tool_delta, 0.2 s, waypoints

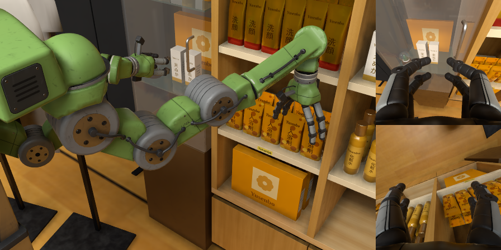R 293 666 939, 0 100 0, -53 0 85, 126, tips 18 -74 147, 18 74 147, -18 74 147, -18 -74 147. L -113 593 1219, 50 33 80, 85 0 -53, 30, tips 18 24 146, 18 -23 146, -18 -23 146, -18 22 146. Camera 1638, -2 57 82, 100 3 0

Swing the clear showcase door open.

R500500500500500500500 L510536526487502504502t500501500i500499500m500499500r500501500
